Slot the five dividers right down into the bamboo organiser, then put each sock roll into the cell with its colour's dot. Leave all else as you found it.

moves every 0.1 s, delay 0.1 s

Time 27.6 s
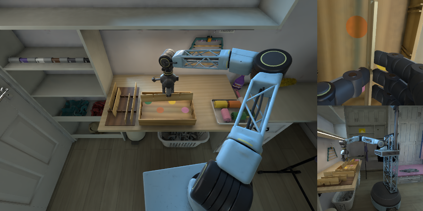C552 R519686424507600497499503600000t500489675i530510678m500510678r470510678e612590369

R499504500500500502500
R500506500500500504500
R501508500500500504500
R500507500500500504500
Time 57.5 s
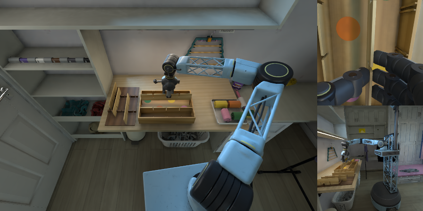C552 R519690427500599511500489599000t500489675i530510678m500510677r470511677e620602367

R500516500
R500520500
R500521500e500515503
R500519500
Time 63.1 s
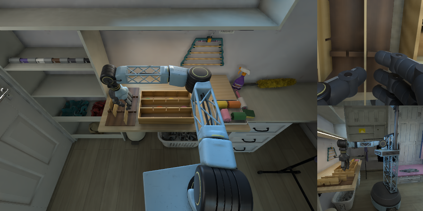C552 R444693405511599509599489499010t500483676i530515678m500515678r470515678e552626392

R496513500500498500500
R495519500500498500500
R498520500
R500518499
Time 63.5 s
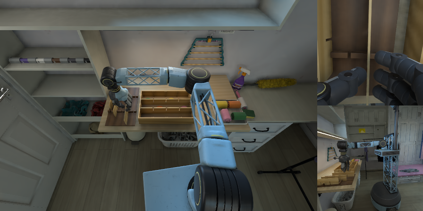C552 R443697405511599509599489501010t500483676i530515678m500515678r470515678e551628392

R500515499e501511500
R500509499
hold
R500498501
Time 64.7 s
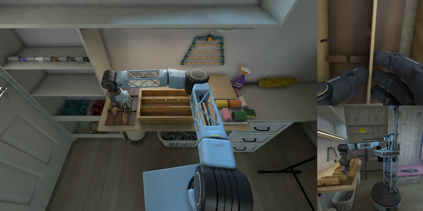C552 R443701404511599509599489502003t500486676i530512678m500512678r470512678e551630392

Rt500499500i500501500m500500499r500495500
Rt500507497i500496498m500496498r500497499
Rt500518491i500490495m500490495r500492496
Rt500528484i500484493m500484493r500487493
Rt500528484i500484493m500484493r500485493
R500496500i500484493
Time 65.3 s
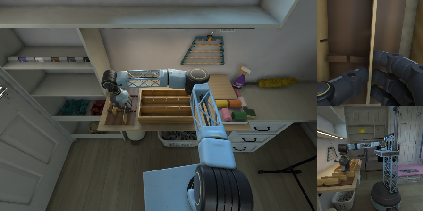C552 R443702404511599509599489502000t500488675i530510678m500510678r470509678e551630392

R500486500
R499474500
R500462500
R503456500499499500500e503479500
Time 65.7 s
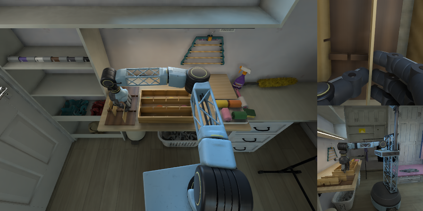C552 R443696404511599509599489501000t500489675i530510678m500510677r470509677e551626392

R513454501e511481499
R525462503499500500500e524475497
R540479505498501500500e538470494
R550490507497501500500
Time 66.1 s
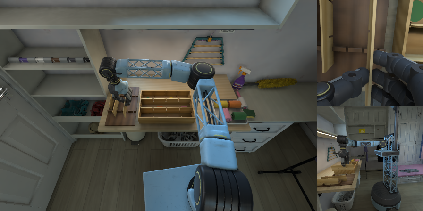C552 R448679405510599508599489502000t500489675i530510678m500510677r470509677e556617392

R555499508
R555501508497500499500
R554500507497500499500e547504489
R553500507497501499500e545500487
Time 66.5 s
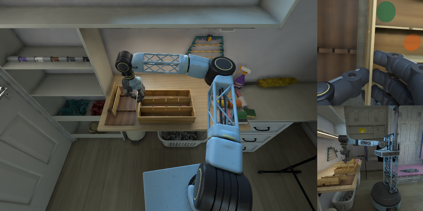C552 R469676408510599505599490502000t500489675i530510678m500510677r470509677e576611388

R548500507497501500500e541483484
R539501506e532479485
R524506503498500499500
R511510502
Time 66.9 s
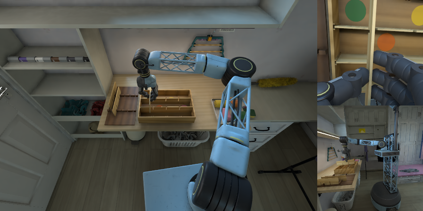C552 R489677411510599502599490501000t500489675i530510678m500510677r470509677e594607383

R503508501
hold
hold
hold
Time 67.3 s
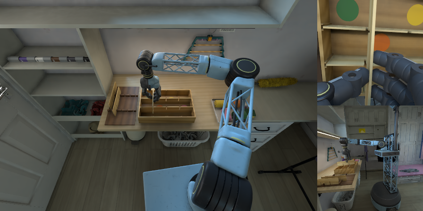C552 R492680412511599500599489502000t500489675i530510678m500510677r470509677e596608382

R499500500500500501500
R499502500500501502500
R499506500
R500509500500500501500
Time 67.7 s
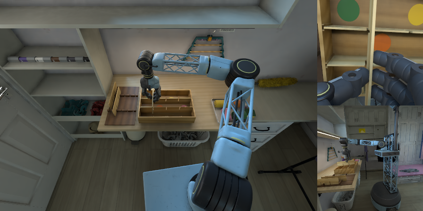C552 R492680412510600500600490501000t500489675i530510678m500510677r470509677e597608382

R500510500
R501510501
R500507502501500500500
R500504503
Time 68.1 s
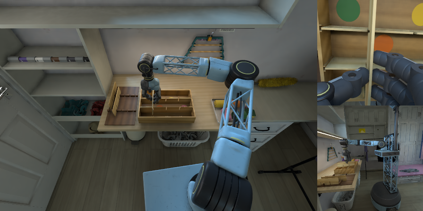C552 R492684412509600500600491501000t500489675i530510678m500510677r470509677e597611382

R500504501503500500500
R500508499505500500500
R500509498506500500500e503503499
R501508498506500500500
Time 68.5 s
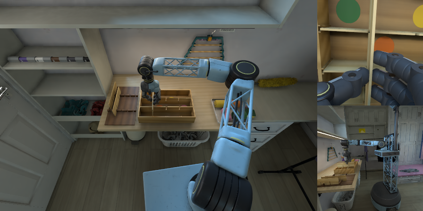C552 R492687412509599505600491501000t500489675i530510678m500510677r470509677e597611382

R501505499
R500502500
hold
Rt500526486r500485493
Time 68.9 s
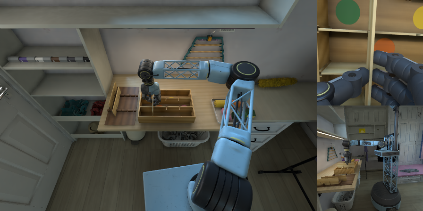C552 R492689411509599509600491501000t500489675i530510678m500510677r470509677e598612381

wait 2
R500502500
R500505500
R501511500
R501517500
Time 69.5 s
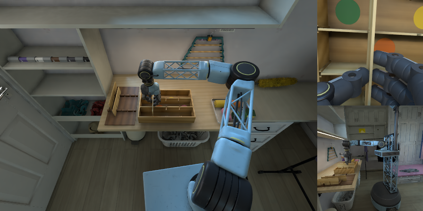C552 R492689411509599509600491501000t500489675i530510678m500510677r470509677e598612381

R500521500
R500521500e501513501
R500519500e500513501
R500515500e499510501
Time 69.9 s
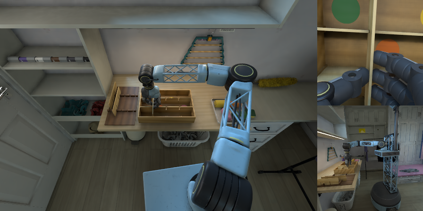C552 R492697411509599509600491501000t500489675i530510678m500510678r470509677e598616382

R500508500e501505500
R500503500
hold
hold
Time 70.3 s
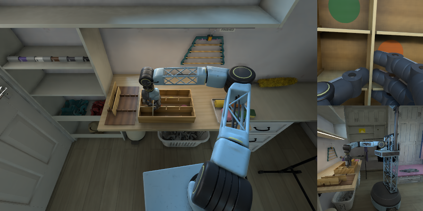C552 R492701411509599509600491501000t500489675i530510678m500510678r470509677e598618382

Rt500520490i500488495m500488495r500488494
R500499500t500507497i500496498m500496498r500496498
Rt500499500i500501500m500501500r500501500
R500498500
Rt500499500
Ri500501500m500501500r500501500
Rt500498500i500503500m500503500r500503500
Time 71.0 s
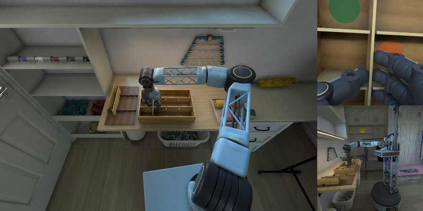C552 R492700411509599509600491501002t500486675i530512678m500511678r470511678e598618382

Rt500495500i500506500m500506500r500506500
Rt500493500i500505500
Rt500496500i500503500
hold
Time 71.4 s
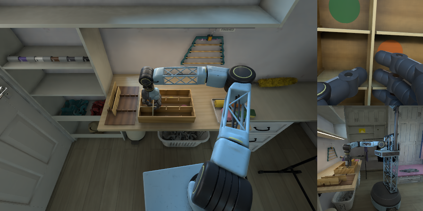C552 R492700411509599509600491501011t500482675i530517678m500516678r470516678e598618382

Rt500499501i500499500m500499500r500499500
R500493500i500499500m500499500r500500501
R500482500t500504499i500497499m500497499r500498499
R494472500503500502500t500502500i500499500m500499500r500499500
